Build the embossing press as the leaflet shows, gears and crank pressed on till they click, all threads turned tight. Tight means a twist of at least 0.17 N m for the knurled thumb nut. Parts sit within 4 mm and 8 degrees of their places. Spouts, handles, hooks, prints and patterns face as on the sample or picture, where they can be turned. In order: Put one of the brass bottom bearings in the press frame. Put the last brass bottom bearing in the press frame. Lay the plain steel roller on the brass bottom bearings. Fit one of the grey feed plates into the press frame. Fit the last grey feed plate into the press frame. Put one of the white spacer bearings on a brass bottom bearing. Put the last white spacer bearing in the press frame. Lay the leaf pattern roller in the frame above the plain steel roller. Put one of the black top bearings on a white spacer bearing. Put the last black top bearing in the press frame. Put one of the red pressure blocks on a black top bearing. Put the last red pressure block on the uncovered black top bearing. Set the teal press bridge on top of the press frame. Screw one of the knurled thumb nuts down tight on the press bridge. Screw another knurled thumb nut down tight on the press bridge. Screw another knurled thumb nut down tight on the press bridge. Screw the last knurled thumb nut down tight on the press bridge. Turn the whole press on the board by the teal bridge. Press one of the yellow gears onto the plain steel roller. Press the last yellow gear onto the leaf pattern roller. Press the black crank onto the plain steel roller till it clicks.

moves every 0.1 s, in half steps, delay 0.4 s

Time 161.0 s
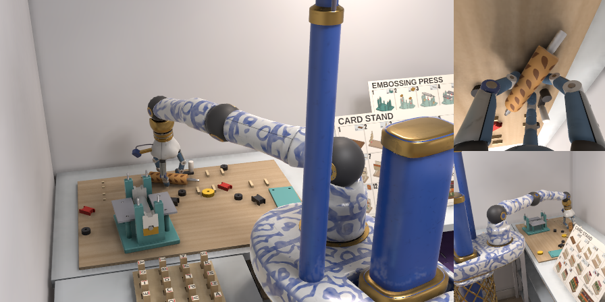C525 R454725684502599517516483597040t500474651i523519649m478518649e502648610

R502466499
R511442488
R522424475e469408444
R530414462e473400436
R535412456
R539410454
R539408454
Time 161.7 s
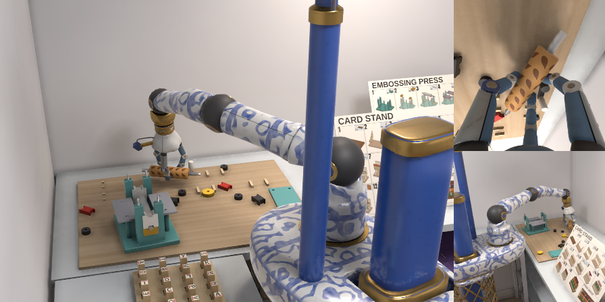C525 R456717682502599517516483597040t500474652i523519649m478518649e499641606

R535416459
R531428464
R523446474
R515462483
R508478490
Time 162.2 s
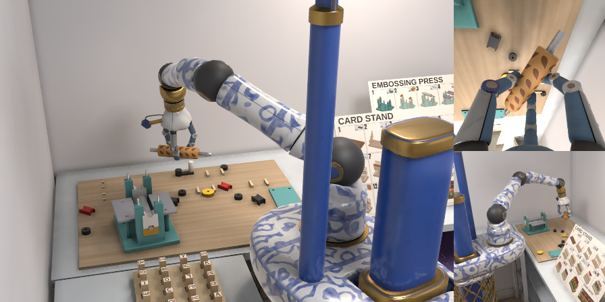C525 R466694670502598518516482597040t500474652i522519649m478518649e497614589

R504488495
R502494499
hold
hold
hold
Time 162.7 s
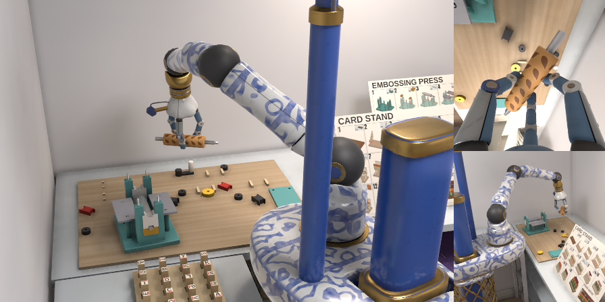C525 R470683665502598517516483597040t500474652i522519649m478518649e500602582

hold
R502484496
R508472490
R518468477
R528472466
R528476466e511470466
R522480475
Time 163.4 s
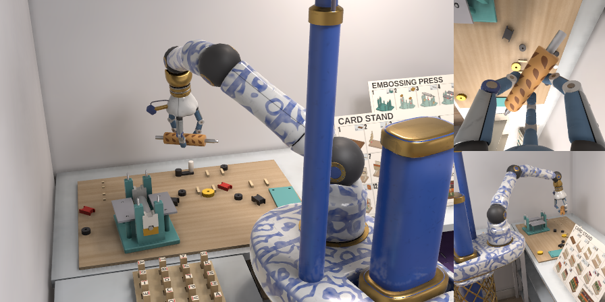C525 R471681665502598517516483597040t500474652i522519649m478518649e500602581

R511488488
hold
hold
hold
B500500501
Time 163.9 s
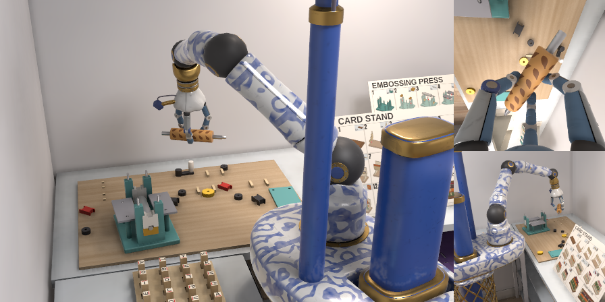C525 R477676658502598518516482597040t500474652i522519649m478518649e503594573

B499504510
B498509526
B498515543
B497519556
B496522562
B496521561
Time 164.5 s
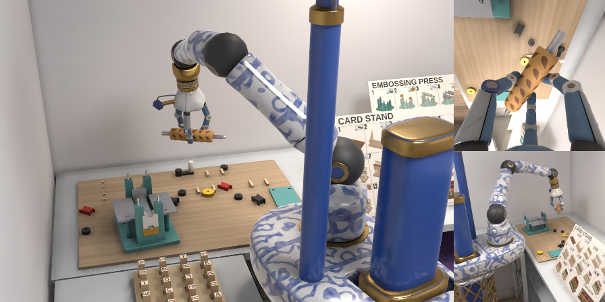C525 R475676657502598517515483597040t500474652i522519649m478518649e503594572

B496519553
B497514540
B499508523
B501505508
B503512500
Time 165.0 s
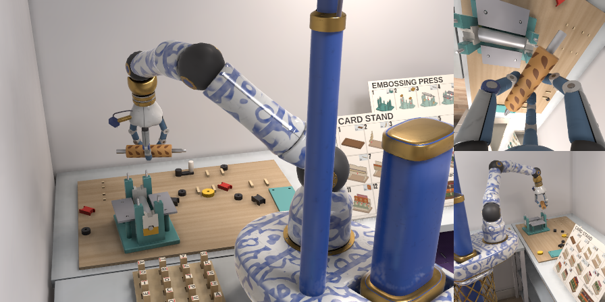C525 R446676627499598517495483598040t500474652i522519649m478518649e490594550

B505524499
B507532500
B507531500
B506523500
B503511500
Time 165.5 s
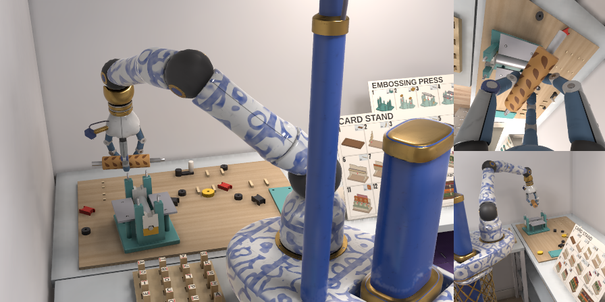C525 R435676614497598517487483598040t500474652i522519649m478518649e485594540

B501509500
B500517500
B501524500
B501523500
B501513500
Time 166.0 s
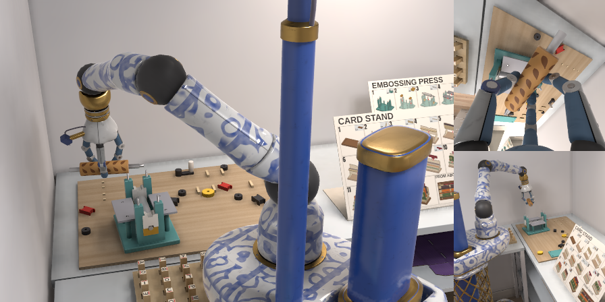C525 R423676605497598517487482598040t500474652i522519649m478518649e473594533

hold
hold
hold
hold
hold
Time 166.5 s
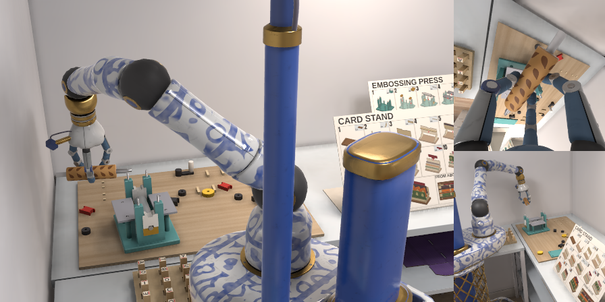C525 R416676599497598517487482598040t500474652i522519649m478518649e466594526

hold
R507496503500490500500
R513496505497478499500
R521498510496466498500
R526504513496454498500
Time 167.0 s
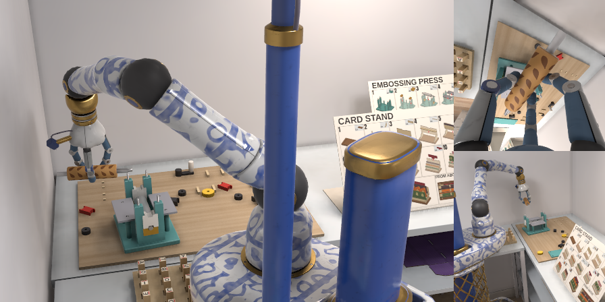C525 R416676599497598517487483598040t500474652i522519649m478518649e466594526

R532506514496444498500
R536506517493436497500
R537506518493434497500
R537506518495436496500
R536506517497436495500e516492530
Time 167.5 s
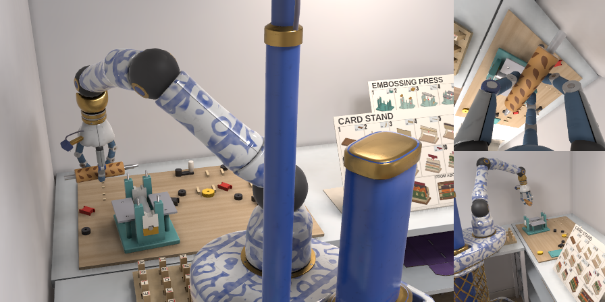C525 R421677602494599514458485590040t500474652i522519649m478518649e470590530

R536508517498434494500
R536508517498434494500
R537506518498436494500
R536506517498436494500
R533508516500436493500
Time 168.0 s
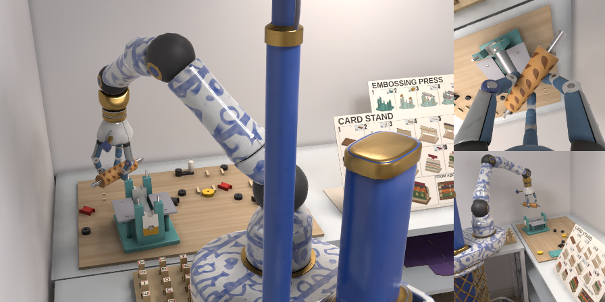C525 R431680606492600505414491549040t500474652i522519649m478518649e477585540

R532508514500440493500
R528506512501448494500
R520512508501466497500
R511518505501482497500
R504512502
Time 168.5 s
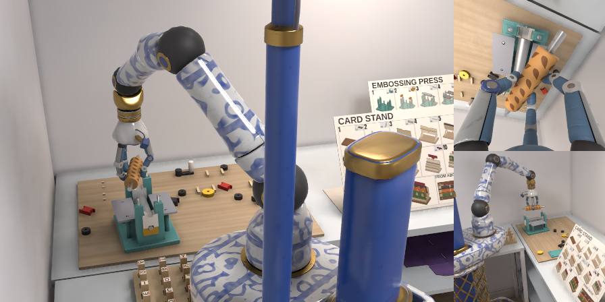C525 R440683611496600501401497490040t500474652i522519649m478518649e482584548

R500504500500498500500e493504497
R502498499
hold
hold
hold
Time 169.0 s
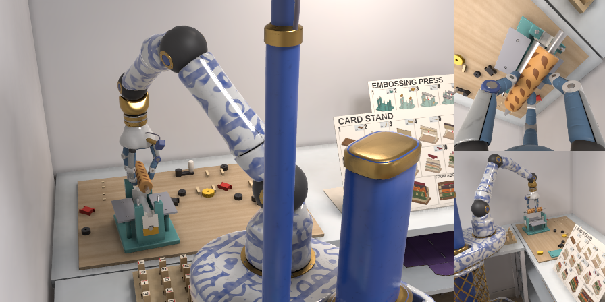C525 R444687613499600501405499468040t500474652i522519649m478518649e483584551

hold
R498510501500498500500
R499524503
R499534503
R500542500499500498500
R500540500
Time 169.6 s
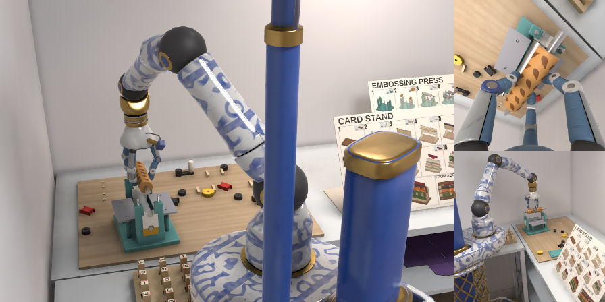C525 R444687613498600501405499468040t500474652i522519649m478518649e482585551

R500532500
R502522499
R502514499
R500506500
hold
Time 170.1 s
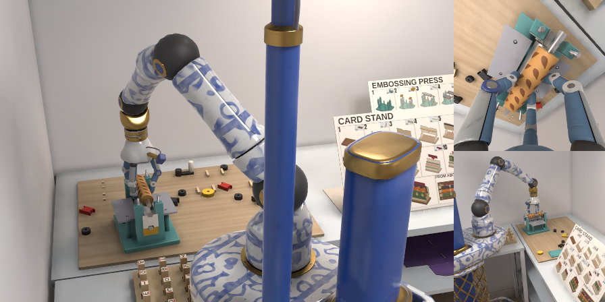C525 R444698613499600500406500467040t500474652i522519649m478518649e478589554

hold
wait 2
R502502499
R502510499
R500512500
R500508500
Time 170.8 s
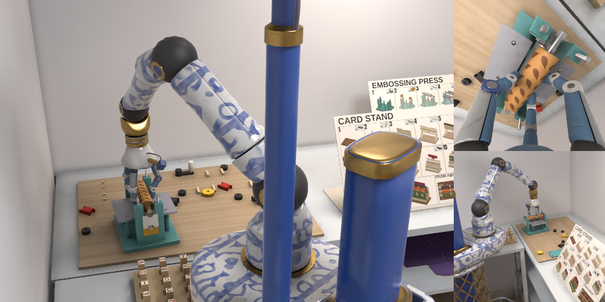C525 R444701613499600500406500467040t500474652i522519649m478518649e477591556

R500504500
hold
hold
hold
hold
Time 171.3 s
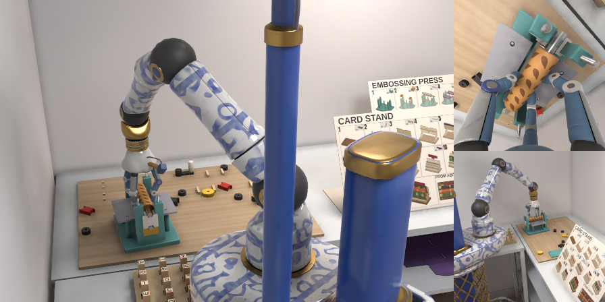C525 R444704613499600500406500467040t500474652i522519649m478518649e477592556

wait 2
Rt500489498i517510500m483510500
Rt500487496i518510501
Rt500488495i519511501m482511501
R500502500t500485496i515507498m484508498
Rt500496499i505500497m493501498
Rt500503500i501496497m498497497
Rt500508500m502496498
Rt500506500i499497499m502497499
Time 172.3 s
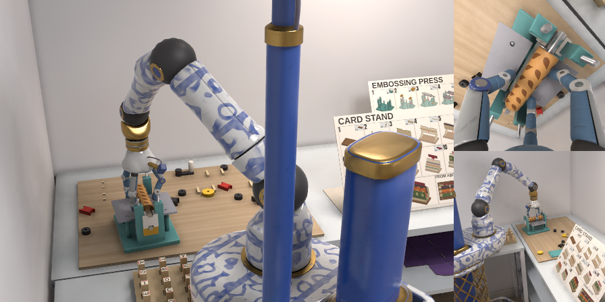C525 R444704613499600500406499467070t500463648i538527650m463527650e477592556

Rt500504500
Rm500499500
hold
hold
R502482499
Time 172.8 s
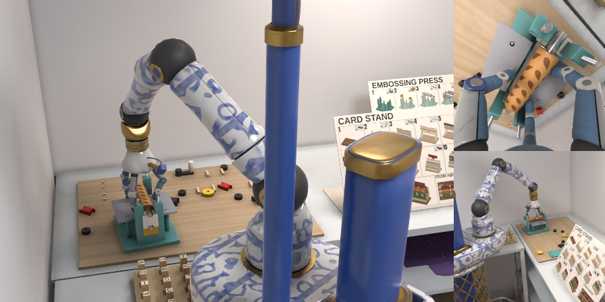C525 R444704613499600500406500467074t500464647i542525647m458526647e476592557

R502462499
R500442500
R498432501e516476477
R500440500
R502458499
R500476500
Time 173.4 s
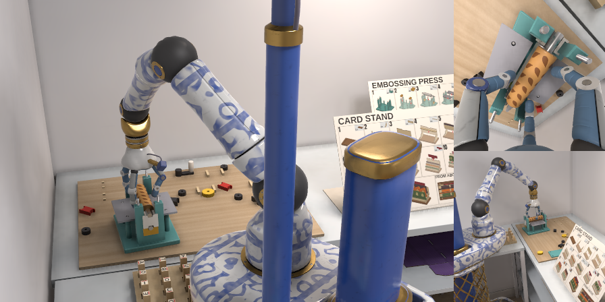C525 R444700613499600501406500467072t500466647i542525647m458525647e478590555

R498490501
hold
hold
hold
hold
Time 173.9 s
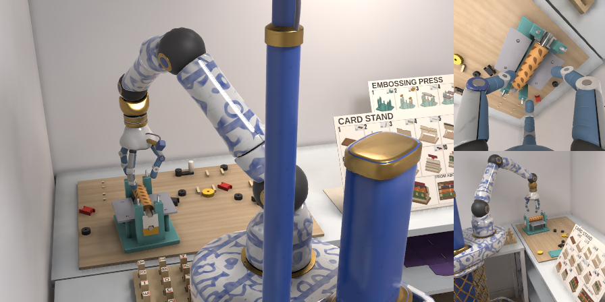C525 R444687613499600500406499467072t500466647i542525647m458525647e481585551

hold
Rt500496500i484490500m516490500
Ri486491501m515491501
Rt500497500i486491501m515491501
Ri486492499m514492499
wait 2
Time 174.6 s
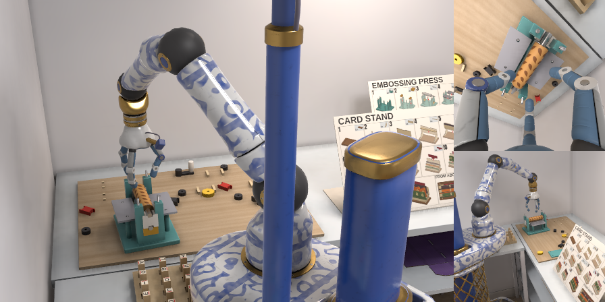C525 R444687613499600500406499467063t500464647i535521647m464521647e481585552

hold
hold
hold
R502492503500506500500
R505486511500516500500
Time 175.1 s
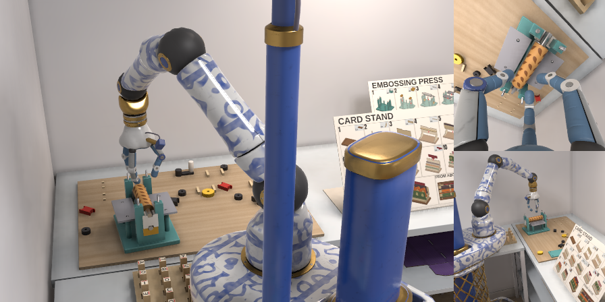C525 R444687613499600500406499467038t500462647i519511647m481511647e481585552

R509486520500530500500
R513488530500542500500
R515488536500554500500
R517488542500560500500
R517490542500562500500
R518494541500562500500
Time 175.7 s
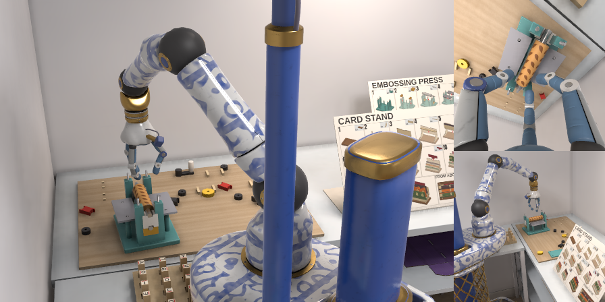C525 R445685615499600500402499479038t500462647i519511646m481511647e482585552

R517496542501562502500e484522516
R517498542500564500500
R517500542502564499500
R520502542502562499500
R520508542500562500500
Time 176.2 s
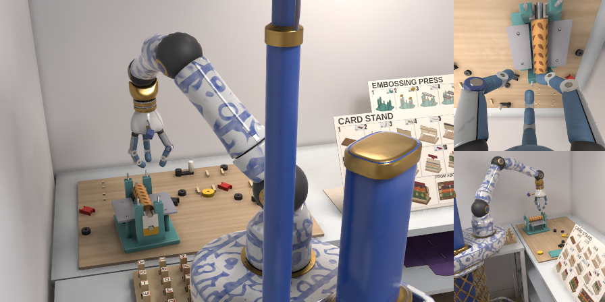C525 R449682626499600500406499534038t500462647i519511646m481511647e479589557

R517520542501562502500
R517544542501560502500
R517568539501560502500
R517584539500560500500
R516588537502556499500e482568537
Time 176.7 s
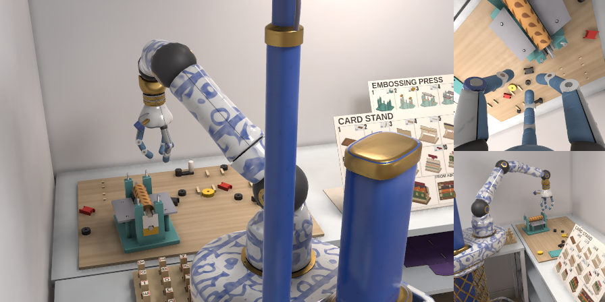C525 R454682638500600500442500581038t500462647i518511646m481511647e476597563

R514584534503550501500e486564532
R512574528501544502500
R509556516501526502500
R505540507503510501500
R501520502
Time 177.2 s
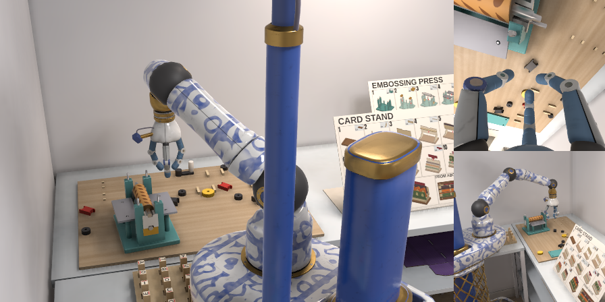C525 R459701649500600500495500600038t500462647i518511646m481511647e472612573

R498506501500500500500
R500500500
R500500500
hold
hold
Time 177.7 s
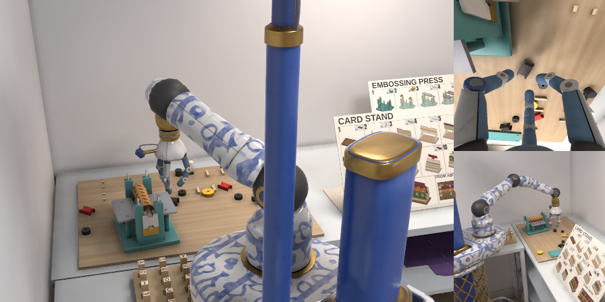C525 R461715653500600501517499599038t500462647i518511646m481511647e471621578

hold
R500510500
R500522500500502500500
R500534500
R500538500
R500532500501500502500
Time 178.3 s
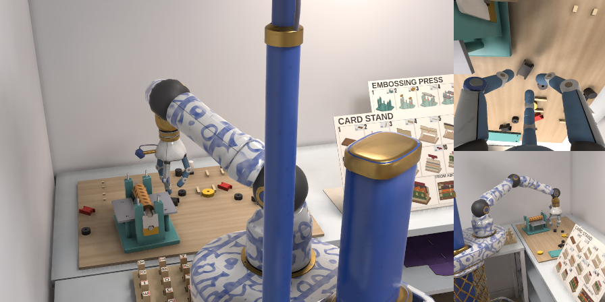C525 R461715653499600501517499599038t500462647i518511646m481511647e472621579

R500526500
R500514500
R500506500
hold
hold
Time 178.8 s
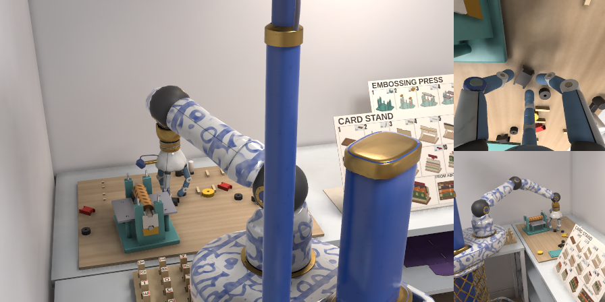C525 R461724653499600501518499598038t500462647i518511646m481511647e471626580

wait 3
Rt500504502i496498500m504498500
hold
Rt500504502m503498500
Rt500505502i499499500
Rt500506501
Rt500507500
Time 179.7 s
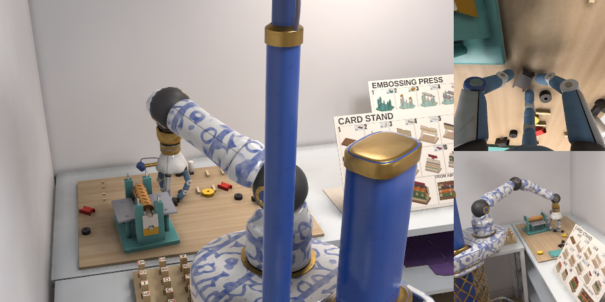C525 R461726653499600501518499598036t500463647i518510646m482510647e471627581

Rt500509499
Rt500509499
Rt500510498
Rt500511498i500498500m500497500
Ri500496499m500495499
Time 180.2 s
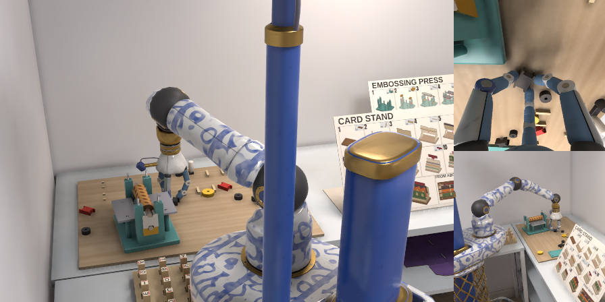C525 R460726653499600501518499598027t500471650i515509647m485509647e471627581

Ri500493499m500493499
R500496500i499492498m501492498
R499484498i498491498m502491497
R498466494500498500500
R496446483500496500500e493464476
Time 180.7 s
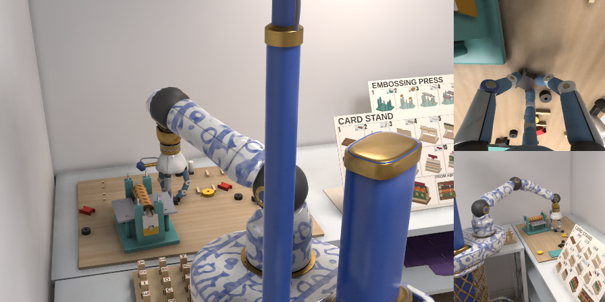C525 R460726653499600501518499598025t500476650i515511647m485511647e471627581

R495430472500492500500e491450465
R494418463499490498500
R493408459499490498500
R492406457500490500500
R493408454500488500500
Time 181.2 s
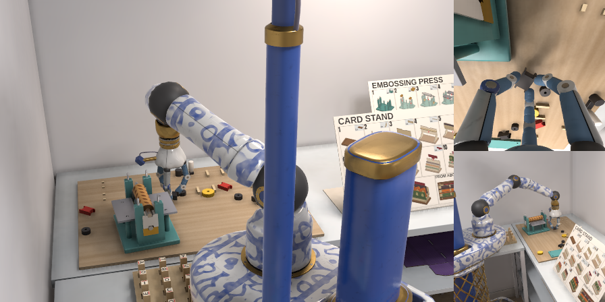C525 R460719652499600501517499599024t500474651i515509647m485509646e471622578

R490420444499484498500
R486436430499482498500e506446435
R482464415499478498500e504454429
R482488403497474499500e508456427
R481496399499472498500
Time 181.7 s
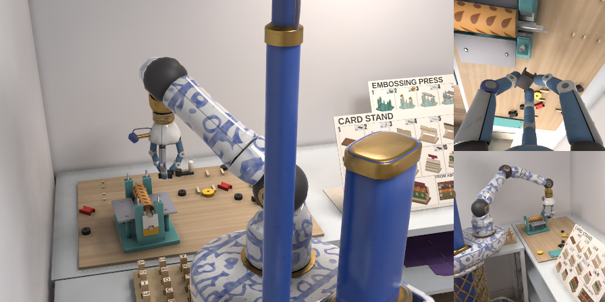C525 R458694640498600502506498600024t500474651i515509647m485509646e471603564

R481494399499474498500
R481490406499476498500
R484490421497480499500
R491502448497486499500
R496514473499492498500
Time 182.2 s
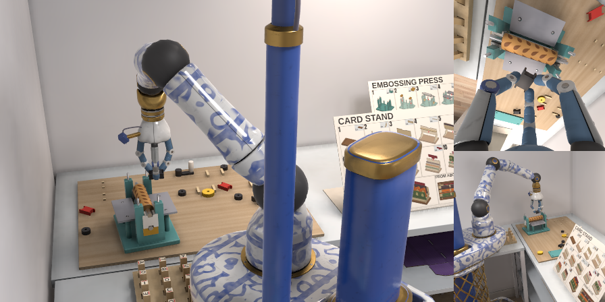C525 R453686617498600501484498599024t500474651i515509647m485509646e474589544

R496512491
R498506497
hold
hold
hold
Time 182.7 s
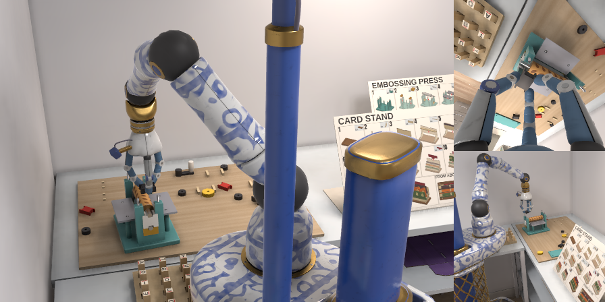C525 R450685599499600501469499595024t500474651i515509647m485509646e479582533

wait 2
R502512499496500501500
R502524499490500500500
R503530501489498498500
R502530499492498498500
R502524499494500499500
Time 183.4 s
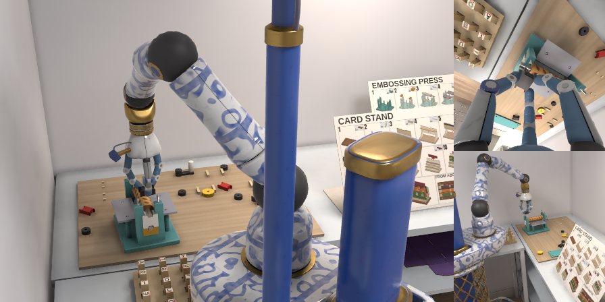C525 R450686598499600500468499595024t500474651i515509647m485509646e479583533

R500518500
R500510500
hold
hold
hold
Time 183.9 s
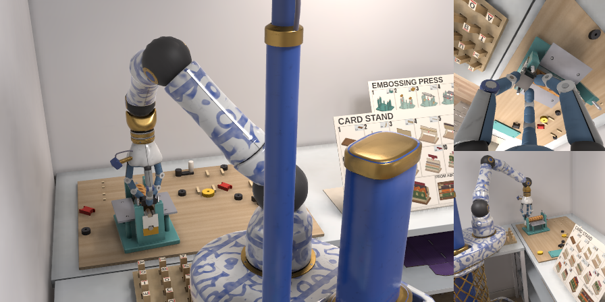C525 R450694598500600493468507594024t500474651i515509647m485509646e475587539

R500508500
R500516500
R500518500e488510501
R501514502
R501508502
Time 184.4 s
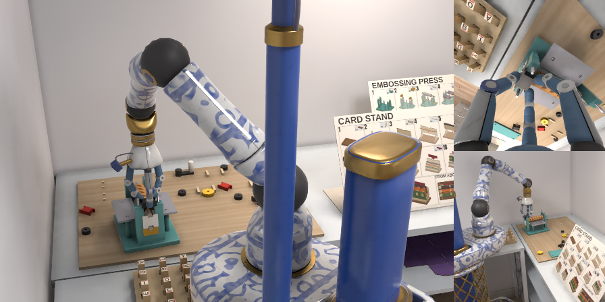C525 R450695598500600492468507594024t500474651i515509647m485509646e474587539

R500504500
Ri499496499m500500501
hold
hold
hold
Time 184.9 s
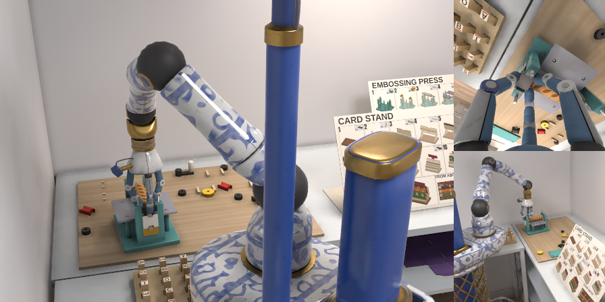C525 R450699598500600492468507594024t500474651i515508647m485508646e472589540

Ri498495499m500498500
Ri498496499
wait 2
Rt500496499i503502500m497502500
Ri504502500m496502500
Rt500496499
Rt500496498i504502500
Rt500496498i501500500m500499500
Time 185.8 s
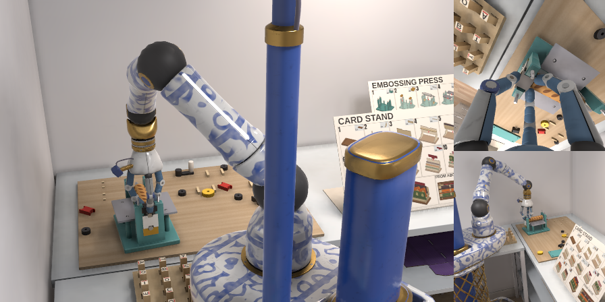C525 R450699598500600493468507594025t500474651i515509647m485510647e472589540

Rt500496498i499500500
Rt500495499
Rt500494499
Rt500496499
hold
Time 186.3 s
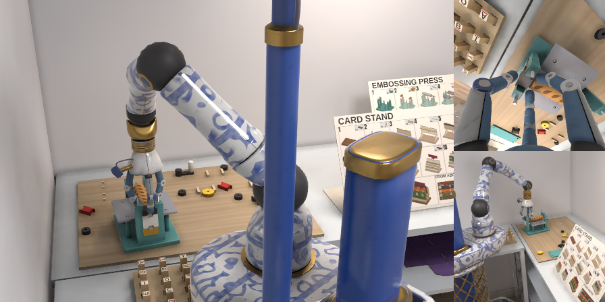C525 R450699598500600492468507594035t500468649i519511647m481511647e472589540

hold
R500486500
R500472500
R502462499
R502456499t500501500
